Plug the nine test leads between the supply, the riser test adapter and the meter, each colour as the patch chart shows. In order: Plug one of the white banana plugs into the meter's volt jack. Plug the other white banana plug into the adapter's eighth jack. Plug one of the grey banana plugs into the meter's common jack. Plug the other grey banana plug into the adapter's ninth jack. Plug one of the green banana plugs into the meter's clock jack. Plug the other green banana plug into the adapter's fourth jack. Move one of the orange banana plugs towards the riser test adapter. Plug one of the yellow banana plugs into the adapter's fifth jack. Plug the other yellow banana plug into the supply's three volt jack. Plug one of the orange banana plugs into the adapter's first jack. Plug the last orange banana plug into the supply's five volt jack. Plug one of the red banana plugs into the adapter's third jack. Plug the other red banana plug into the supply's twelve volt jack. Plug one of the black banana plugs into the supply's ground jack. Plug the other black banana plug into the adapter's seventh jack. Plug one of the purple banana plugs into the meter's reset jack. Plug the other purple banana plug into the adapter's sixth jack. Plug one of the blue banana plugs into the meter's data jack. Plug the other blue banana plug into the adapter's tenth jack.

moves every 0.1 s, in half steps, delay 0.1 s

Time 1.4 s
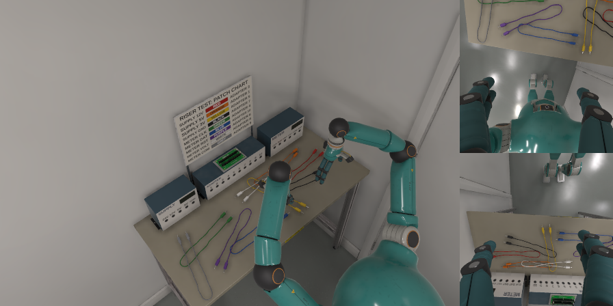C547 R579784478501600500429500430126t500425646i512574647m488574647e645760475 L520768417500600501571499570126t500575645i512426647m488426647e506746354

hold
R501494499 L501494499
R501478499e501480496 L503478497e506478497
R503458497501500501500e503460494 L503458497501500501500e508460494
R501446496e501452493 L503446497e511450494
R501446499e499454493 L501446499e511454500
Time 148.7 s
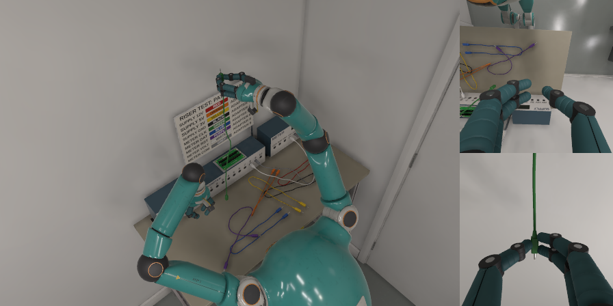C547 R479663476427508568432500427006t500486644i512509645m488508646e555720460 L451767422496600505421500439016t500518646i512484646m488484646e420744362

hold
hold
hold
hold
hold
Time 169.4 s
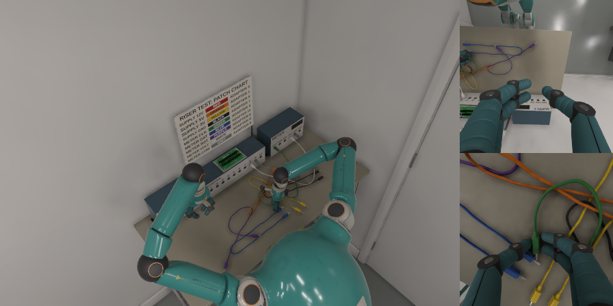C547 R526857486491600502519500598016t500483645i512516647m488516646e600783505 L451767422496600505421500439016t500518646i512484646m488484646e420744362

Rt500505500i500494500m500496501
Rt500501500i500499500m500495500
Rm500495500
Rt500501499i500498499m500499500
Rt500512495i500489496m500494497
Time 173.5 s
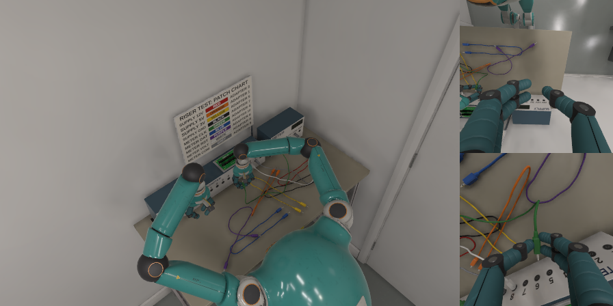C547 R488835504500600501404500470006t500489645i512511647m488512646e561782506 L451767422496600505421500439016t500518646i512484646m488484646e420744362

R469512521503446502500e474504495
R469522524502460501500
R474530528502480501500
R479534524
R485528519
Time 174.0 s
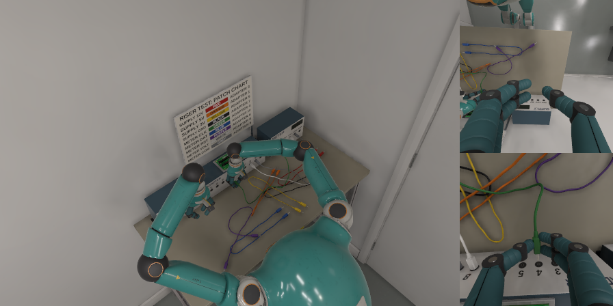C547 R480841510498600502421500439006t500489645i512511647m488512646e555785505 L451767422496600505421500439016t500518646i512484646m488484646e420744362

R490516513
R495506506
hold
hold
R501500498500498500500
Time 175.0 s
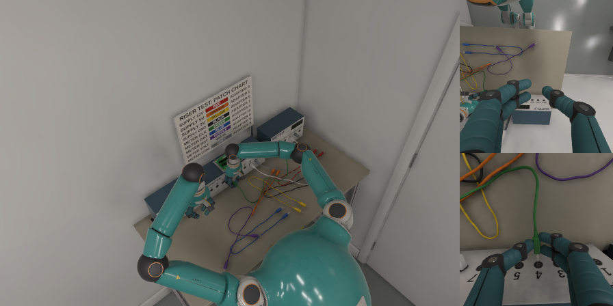C547 R478844513498600502421500438006t500489645i512511647m488512646e553787505 L451767422496600505421500439016t500518646i512484646m488484646e420744362

R494504505498508499500
R491504508
R492502511
R492500511
R493498510
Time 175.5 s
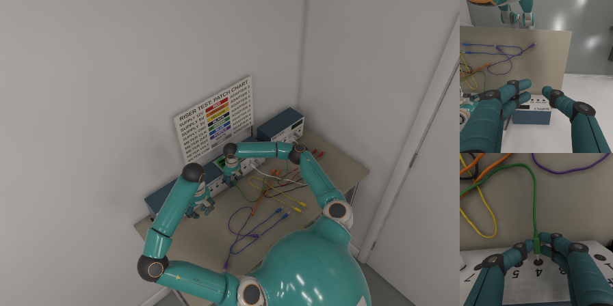C547 R476845515499600502419500441006t500489645i512511647m488512646e551787504 L451767422496600505421500439016t500518646i512484646m488484646e420744362

R492498511
R490500513
R489500514502500501500
R488500516
R488500516
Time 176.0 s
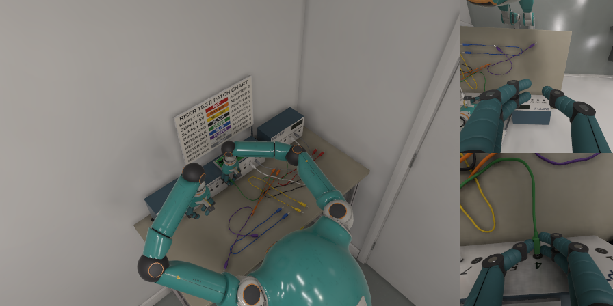C547 R474845517499600502419500441006t500489645i512511647m488512646e548788503 L451767422496600505421500439016t500518646i512484646m488484646e420744362

R488498519502498501500i500476488
R484498521500500500500
R484500521500504500500
R484500521503504502500t500526485i500478489
R486500522505504504500
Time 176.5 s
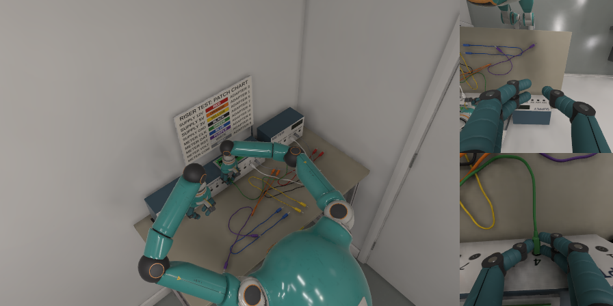C547 R473845518499600502421500439005t500489645i512511647m488511646e546788502 L451767422496600506421500439016t500518646i512484646m488484646e421744362

hold
R485500519500506500500
R490500513
R495500506
R496500505
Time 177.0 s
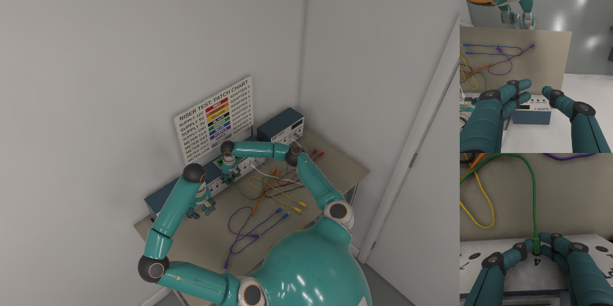C547 R473845518498600503420500440005t500489645i512511647m488512646e547788503 L451767422496600505421500439016t500518646i512484646m488484646e420744362

R498500503
hold
R498500503
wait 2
Rt500514494i500488495m500490496
Rt500499500i500499500m500499500
Rt500499500i500501500m500501500
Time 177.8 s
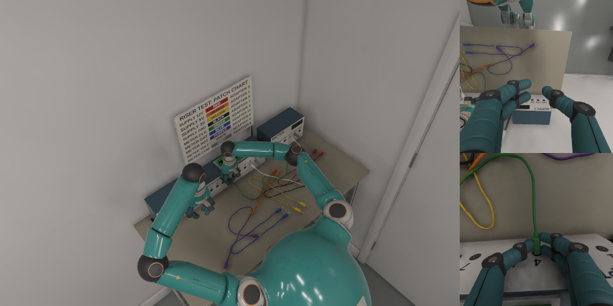C547 R473845518498600503420500440006t500488645i512512647m488512646e547788503 L451767422496600505421500439016t500518646i512484646m488484646e420744362

Rt500498500i500503500m500503500
Rt500498500m500503500
Ri500502500
Rm500503500
hold
Rm500503500
Rm500503500
R500484500m500503500
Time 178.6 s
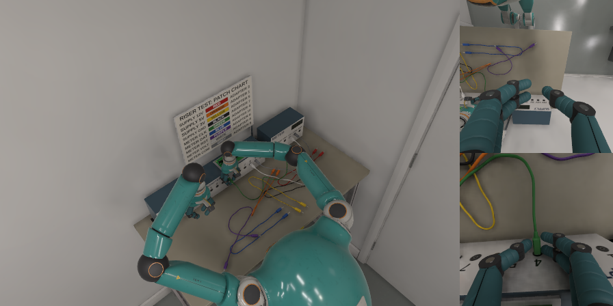C547 R474845518498600503420500440013t500485645i512515647m488514646e547788503 L451767422496600505421500439016t500518646i512484646m488484646e420744362

R506456492m500504500e506472499
R525440487498508499500e526462505
R555444484498518499500i500502500m500500501
R578462499498532499500t500499500m500498501
R591478526499546502500t500498500
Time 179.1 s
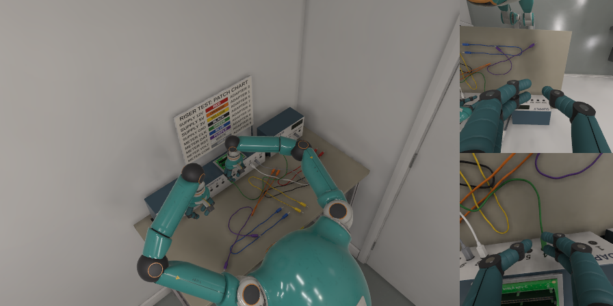C547 R484832516499600503412500452015t500484645i512516647m488517646e558781506 L451767422496600505421500439016t500518646i512484646m488484646e420744362

R596496545497556500500m500499500
R597500551498558499500e587490508
R596500548498558499500
R596500548500556500500
R597502551500556500500
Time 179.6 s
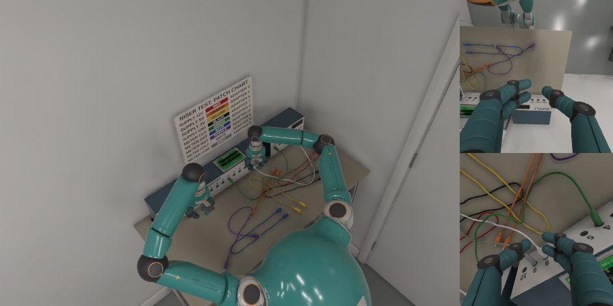C547 R511832529500600503400500504017t500483645i512517647m488516646e582779508 L451767422496600505421500439016t500518646i512484646m488484646e420744362

R596500553498558499500
R592506547498554499500
R583520543500550500500
R563534533500538500500e542502491
R534546518501520498500
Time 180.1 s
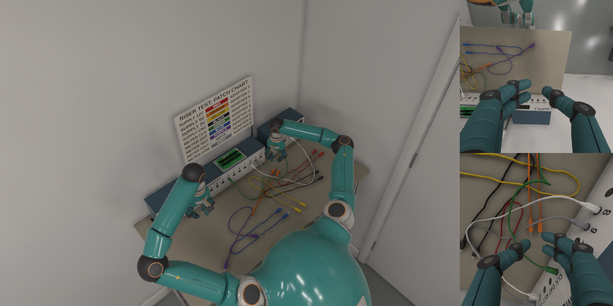C547 R534836541501600502413500550017t500483645i512517647m488516646e599780505 L451767422496600505421500439016t500518646i512484646m488484646e420744362

R512538507501506498500
R503518502500502500500
R500504500
hold
hold
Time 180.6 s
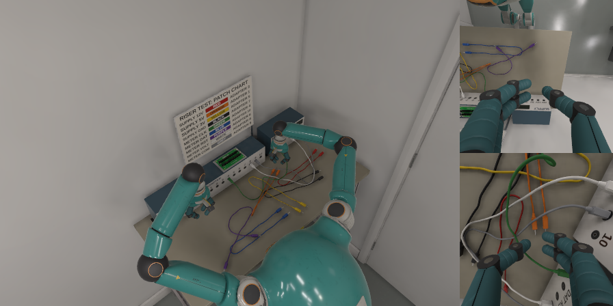C547 R536841542501600502415500553017t500483645i512517647m488516646e600781505 L451767422496600505421500439016t500518646i512484646m488484646e420744362

hold
R502512504
R505524506500498500500
R510536510
R510540513500496500500
R509542512
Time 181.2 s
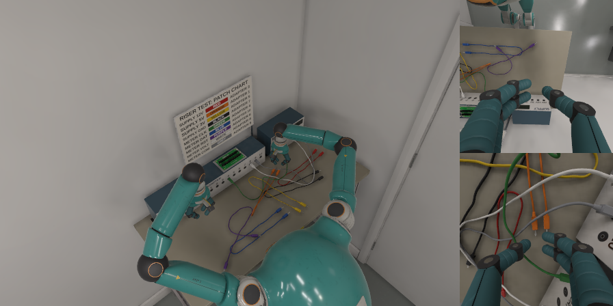C547 R537847543501600502414500552017t500483645i512517647m488516646e601784505 L451767422496600505421500439016t500518646i512484646m488484646e420744362

R508538509
R506532505
R502526501
R500520500
R500514500
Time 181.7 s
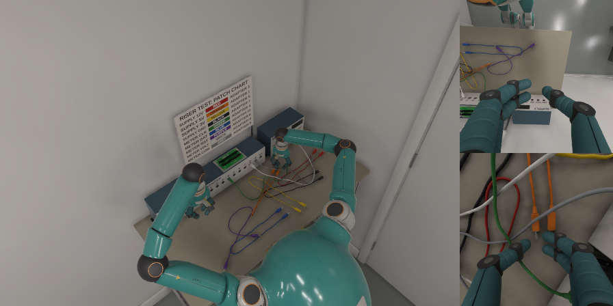C547 R539856545501600502414500551017t500483645i512517647m488516646e601787506 L451767422496600505421500439016t500518646i512484646m488484646e420744362

R508508496
R513502490
R505500486
R492500487
R485500484
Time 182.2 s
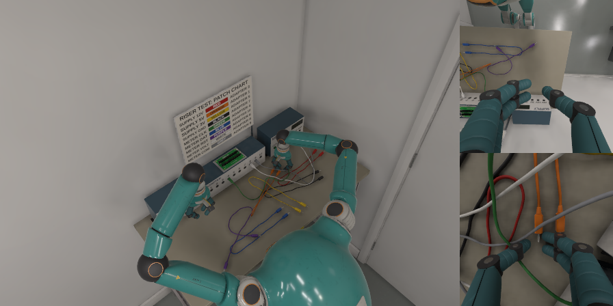C547 R540857543501600502414500551017t500483645i512517647m488516646e603787505 L451767422496600505421500439016t500518646i512484646m488484646e420744362

R484500478
R488500476e497494500
R490500480e497494500
R492504487e497496500
R493508492
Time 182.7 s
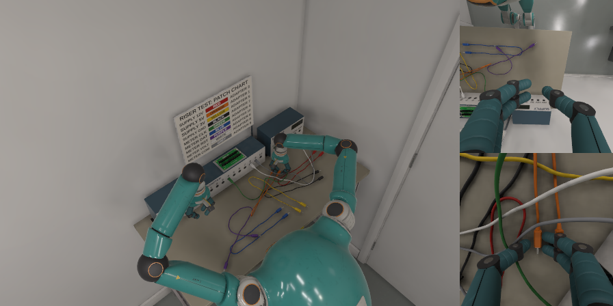C547 R536857537501600502414500551017t500483645i512517647m488516646e602786505 L451767422496600505421500439016t500518646i512484646m488484646e420744362

R498508496
hold
hold
R500502497498502499500t500499501
R498496496498504499500
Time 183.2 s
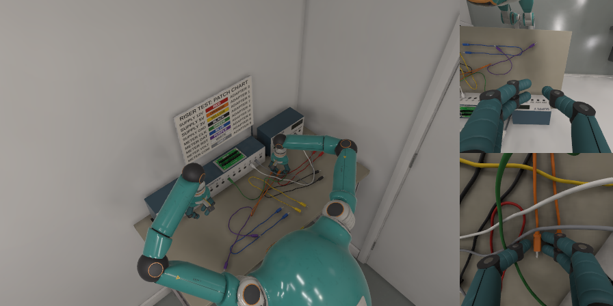C547 R536857537501600502414500551016t500483645i512516646m488516646e602786505 L451767422496600505421500439016t500518646i512484646m488484646e420744362

R497496498500506500500
R497500498500508500500
R498506499
R500508500
R502508501
